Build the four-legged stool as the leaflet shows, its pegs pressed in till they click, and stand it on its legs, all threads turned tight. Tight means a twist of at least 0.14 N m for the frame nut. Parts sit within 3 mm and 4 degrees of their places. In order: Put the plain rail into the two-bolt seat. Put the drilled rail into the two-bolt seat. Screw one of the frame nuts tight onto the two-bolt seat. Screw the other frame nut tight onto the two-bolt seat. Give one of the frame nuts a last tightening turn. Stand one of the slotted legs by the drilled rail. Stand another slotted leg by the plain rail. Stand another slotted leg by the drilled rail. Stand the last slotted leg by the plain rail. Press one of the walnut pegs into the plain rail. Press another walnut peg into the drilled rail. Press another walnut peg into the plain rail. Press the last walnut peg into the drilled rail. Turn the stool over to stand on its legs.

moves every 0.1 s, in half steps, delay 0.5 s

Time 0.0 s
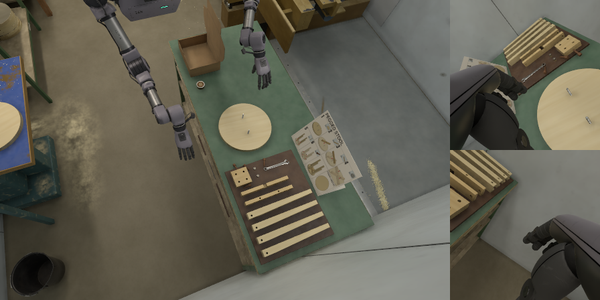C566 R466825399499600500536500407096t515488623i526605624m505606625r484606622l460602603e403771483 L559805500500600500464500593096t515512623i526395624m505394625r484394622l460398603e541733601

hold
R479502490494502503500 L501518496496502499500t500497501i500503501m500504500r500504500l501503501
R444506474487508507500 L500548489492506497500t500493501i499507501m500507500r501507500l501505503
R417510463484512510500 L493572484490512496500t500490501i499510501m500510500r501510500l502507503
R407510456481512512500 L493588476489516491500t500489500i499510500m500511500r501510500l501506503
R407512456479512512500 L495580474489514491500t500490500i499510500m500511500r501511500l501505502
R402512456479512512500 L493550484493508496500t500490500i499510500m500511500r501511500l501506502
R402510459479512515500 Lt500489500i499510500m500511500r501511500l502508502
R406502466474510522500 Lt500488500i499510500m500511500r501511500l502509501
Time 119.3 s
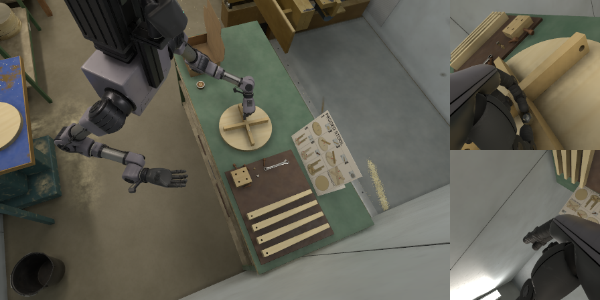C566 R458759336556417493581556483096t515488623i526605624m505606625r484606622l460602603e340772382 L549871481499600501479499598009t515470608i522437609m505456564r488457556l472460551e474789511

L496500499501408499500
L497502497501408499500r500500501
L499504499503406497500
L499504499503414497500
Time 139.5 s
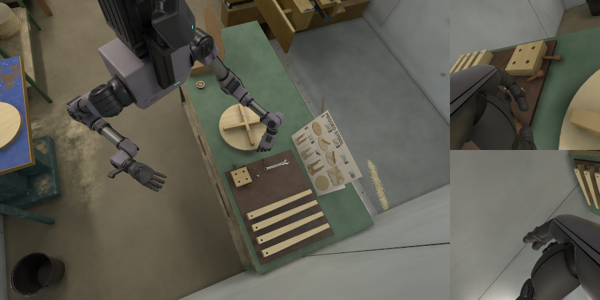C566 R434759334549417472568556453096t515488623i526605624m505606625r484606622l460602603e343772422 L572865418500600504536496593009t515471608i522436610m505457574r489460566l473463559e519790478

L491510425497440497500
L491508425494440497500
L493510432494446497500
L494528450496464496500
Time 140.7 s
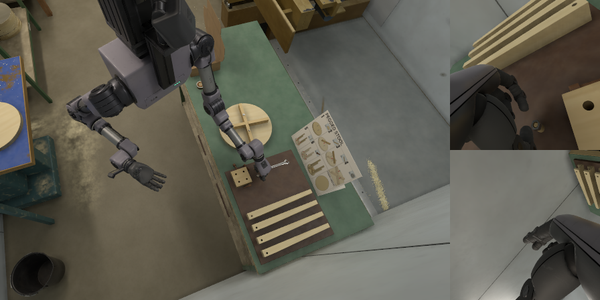C566 R434759334549417472568556453096t515488623i526605624m505606625r484606622l460602603e343772422 L569876380499600500439500579009t515471608i522436610m505457574r489460566l473463559e499794446

L503524500
L503530500501500499500
L503526500
L499520501
hold
L500502500
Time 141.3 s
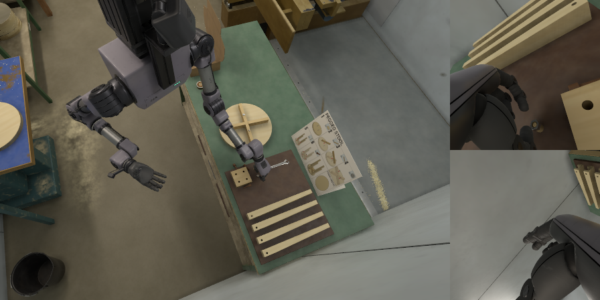C566 R434759335549417472568556453096t515488623i526605624m505606625r484606622l460602603e343772422 L569877380500600500439500579009t515471608i522436610m505457574r489460566l473463559e499794446

hold
hold
hold
hold
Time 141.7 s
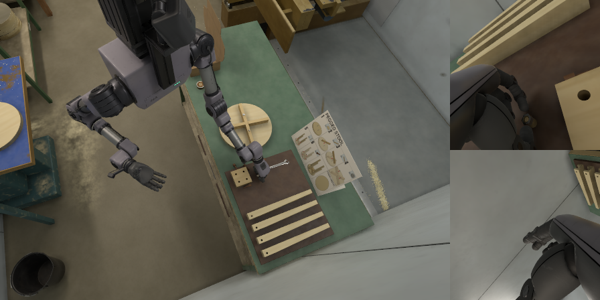C566 R434759334549417472568556453096t515488623i526605624m505606625r484606622l460602603e343772422 L569883381500600500439500579009t515471608i522436610m505457574r489460566l473463559e502792443

L499500501
hold
L499500501
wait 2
Lt501496500i500504500
Lt501495500i500505500
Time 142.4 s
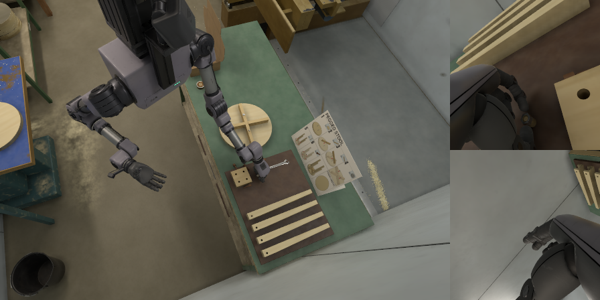C566 R434759334549417472568556453096t515488623i526605624m505606625r484606622l460602603e343772422 L569883381500600500439500579009t515471608i522436610m505457574r489460566l473463559e502792443

Li499505500
Li500505500
Lt500498501i500505500
Lt500501500i500502499
Lt501497498i500503497m500500498r500500498l500500498
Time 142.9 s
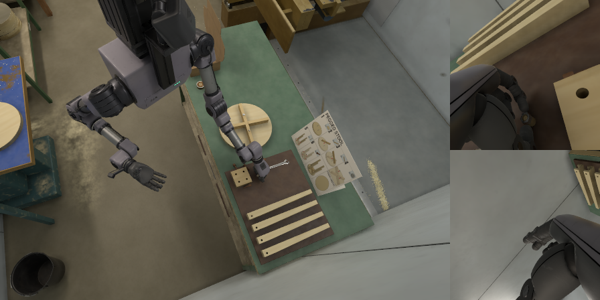C566 R434759334549417472568556453096t515488623i526605624m505606625r484606622l460602603e343772422 L569883381500600500439500579007t515469608i522438610m505457574r489460566l473463559e502792443

Lt501494496i500506495m500500497r500500497
Lt501493496m500500497l500500497
Lt500492497i499508497m500500497r500500497
Lt501493498m500500497r500500497l500500498
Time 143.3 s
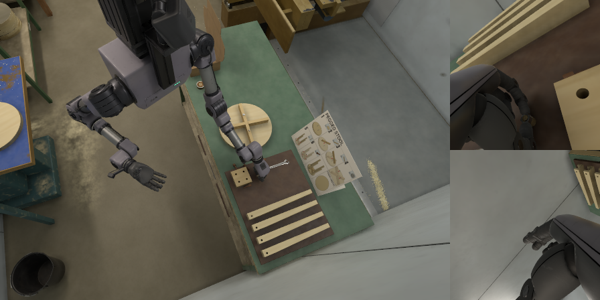C566 R434759334549417472568556453096t515488623i526605624m505606625r484606622l460602603e343772422 L569883381500600500439500579002t516467609i522443610m505457574r489460566l473463559e502792443

Lm500500497l500500498
Li499508496m500500497r500500497l500500498
L499496501m500500497l500499498
L499486501m500500497r500499497l500499498
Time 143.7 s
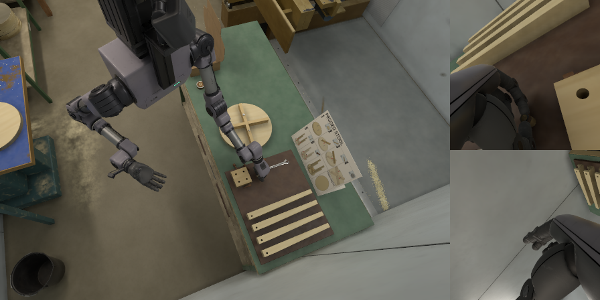C566 R434759334549417472568556453096t515488623i526605624m505606625r484606622l460602603e343772422 L569883381500600500439500579001t516466607i522443609m505457571r489460563l473463557e502792443

L500470506499496501500
L501452513500490503500m500499498l500499498
L500452531501474507500r500499499
L496466554501454510500
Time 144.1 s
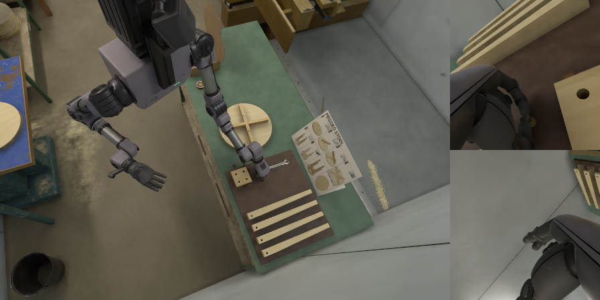C566 R434759334549417472568556453096t515488623i526605624m505606625r484606622l460602603e343772422 L569883381500600500439500579000t515465607i522443610m505457567r489460559l473463554e502792443

L495478569503440511500m500499499r500499499l500499499
L492482572503434511500
L492482569503434509500
L490484568504434507500
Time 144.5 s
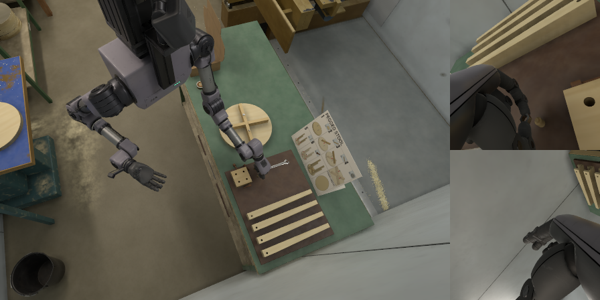C566 R434759334549417473568556453096t515488623i526605624m505606625r484606622l460602603e343772422 L569875383499600500434499575000t515465607i522444610m505456564r488459557l473461552e498794447

L489484569504432504500
L486484569506432503500
L485484568506434503500
L485484568506434500500
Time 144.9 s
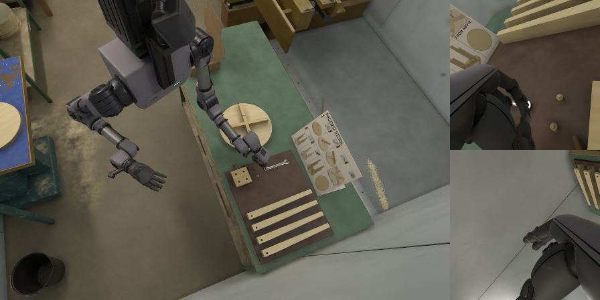C566 R434759335549417473568556453096t515488623i526605624m505606625r484606622l460602603e343772422 L567869398490600499408492538001t515465607i522444610m505455563r488458556l472460551e489798456

L485486568507434499500
L482488568507432499500
L482490568509432497500
L481494569509434497500
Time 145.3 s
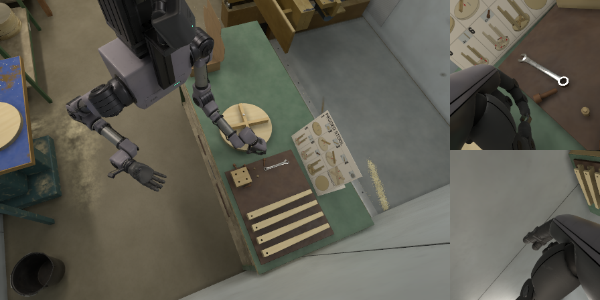C566 R434759335549417473568556453096t515488623i526605624m505606625r484606622l460602603e343772422 L564866413488599495401488488001t515465607i522444610m505455563r488458556l472460551e483799462

L481494569509434497500
L481496572509434497500
L482500568507436496500
L481508566507438496500
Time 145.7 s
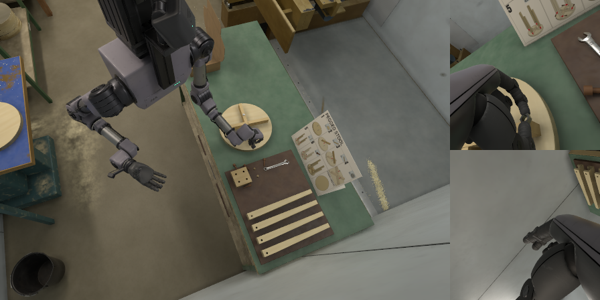C566 R434759334549417473568556453096t515488623i526605624m505606625r484606622l460602603e343772422 L561862428492600494420490441001t515465607i522444610m505455563r488458556l472460551e480799465

L485522548507454499500
L493540524506478500500
L498540507
L499520501500498500500
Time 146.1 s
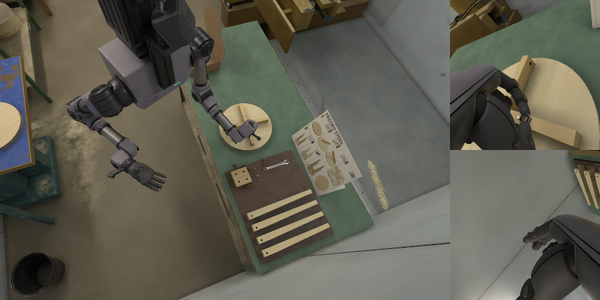C566 R434759334549417473568556453096t515488623i526605624m505606625r484606622l460602603e343772422 L557861443498600496458496409001t515465607i522444610m505455563r488458556l472460551e481799469

hold
hold
L501502499
L504506499
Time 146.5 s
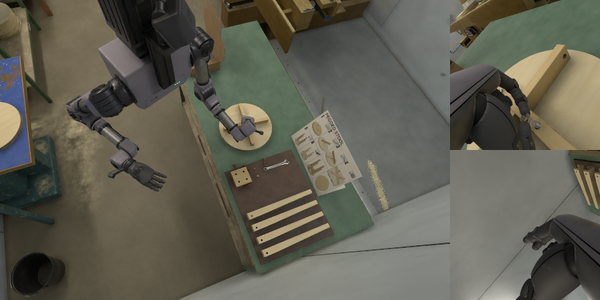C566 R434759334549417472568556453096t515488623i526605624m505606625r484606622l460602603e343772422 L554867452500600500484500401001t515465607i522444610m505455563r488458556l472460551e485799472

hold
L501502499
hold
Lt503494498i499508494r500499500
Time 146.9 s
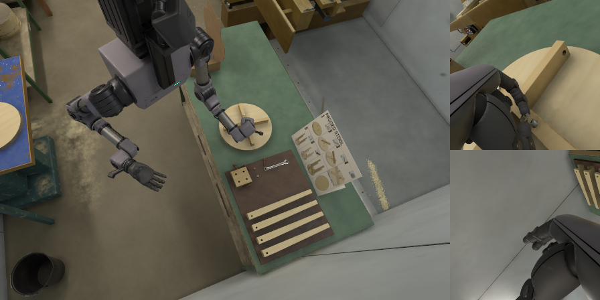C566 R434759334549417472568556453096t515488623i526605624m505606625r484606622l460602603e343772422 L554868452500600500485500401001t515465607i522444610m505455563r488458556l472460551e485799471

hold
hold
L499502501
L499504501
L500506500
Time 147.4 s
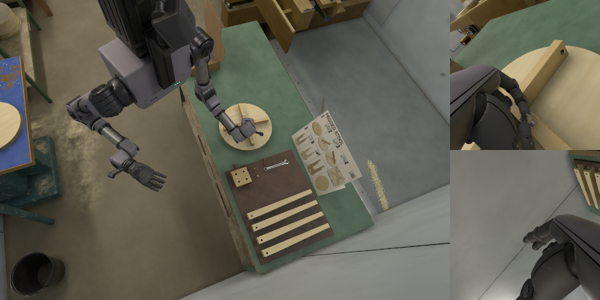C566 R434759334549417472568556453096t515488623i526605624m505606625r484606622l460602603e343772422 L555869452500600500485500401001t515465607i522444610m505455563r488458556l472460551e486799471

hold
Lt502492497i500507497
hold
hold
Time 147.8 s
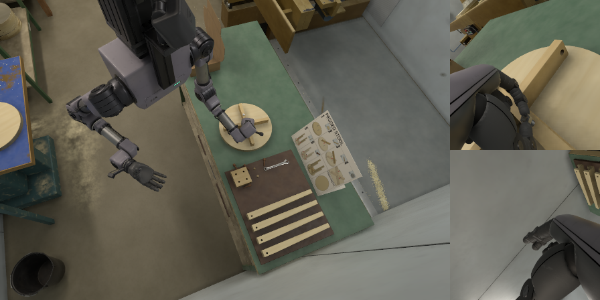C566 R434759334549417472568556453096t515488623i526605624m505606625r484606622l460602603e343772422 L555869452500600500485500401002t516466608i522444608m505455563r488457556l472460551e486799471

L499502501
L499506501
hold
hold
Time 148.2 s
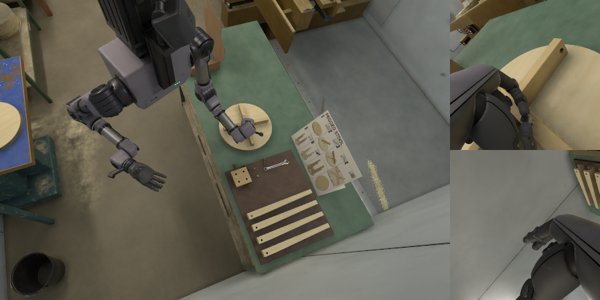C566 R434759334549417472568556453096t515488623i526605624m505606625r484606622l460602603e343772422 L555870452500600500485500401002t516466608i522444608m505455563r488457556l472460551e486799471

L500502503500530500500
L501502504500562500500
L501502504500588500500
L504502504500602500500
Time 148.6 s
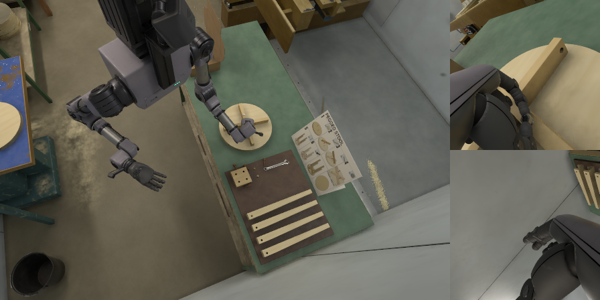C566 R434759334549417472568556453096t515488623i526605624m505606625r484606622l460602603e343772422 L555871452500600500485500401002t516466608i522444609m505455563r488457556l472460551e486799471

L503502503500612500500
L503502503499614499500
L504502501499614499500
L503502500497612500500
